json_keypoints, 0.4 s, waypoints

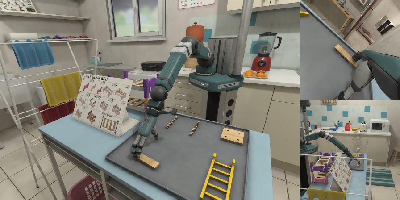R 679 408 23, 2 1 -100, 84 54 2, 96, tips 15 -24 117, 21 117 117, 4 118 118. Base. Camera 850 930 462, -32 -87 -37, -93 36 -4
{"arm": {"points": [676.0, 407.2, 143.4, 629.6, 377.3, 22.1, 727.5, 439.6, 24.8], "thumb": [15.0, -23.6, 116.7], "index": [21.4, 117.0, 117.0], "middle": [4.2, 118.0, 118.4]}, "base": [0.0, 0.0, 0.000]}

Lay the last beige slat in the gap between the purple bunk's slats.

{"arm": {"points": [660.3, 395.7, 141.1, 612.2, 365.0, 20.7, 710.1, 427.2, 21.6], "thumb": [15.2, -23.4, 116.3], "index": [21.3, 116.9, 117.1], "middle": [3.2, 114.4, 119.3]}}
